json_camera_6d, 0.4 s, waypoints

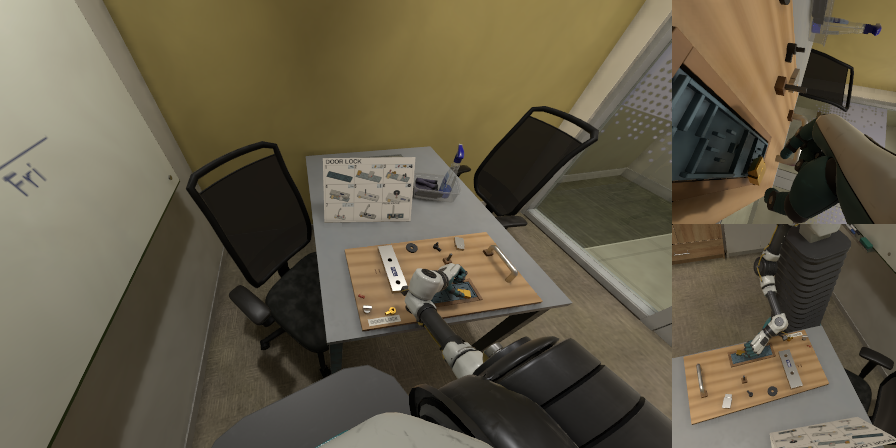R 433 220 804, 79 57 24, 29 -68 67, 24, tips 15 20 124, 15 74 125, 6 43 74, -10 40 66, -21 39 59. Base. Head -23 46. Camera 803, 0 -70 -72
{"arm": {"position": [0.433, 0.220, 0.804], "rotation": [-0.549, 0.456, 0.700, 0.287, -0.684, 0.671], "gripper": 0.024, "thumb": [0.015, 0.020, 0.124], "index": [0.015, 0.074, 0.125], "middle": [0.006, 0.043, 0.074], "ring": [-0.010, 0.040, 0.066], "little": [-0.021, 0.039, 0.059]}, "base": [0.000, 0.000, 0.000], "head": [-0.395, 0.795]}

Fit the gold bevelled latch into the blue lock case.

{"arm": {"position": [0.454, 0.248, 0.822], "rotation": [-0.548, 0.458, 0.699, 0.275, -0.691, 0.668], "gripper": 0.024, "thumb": [0.015, 0.020, 0.124], "index": [0.015, 0.074, 0.125], "middle": [0.006, 0.043, 0.074], "ring": [-0.010, 0.040, 0.066], "little": [-0.021, 0.040, 0.059]}, "base": [0.000, 0.000, 0.000], "head": [-0.395, 0.795]}
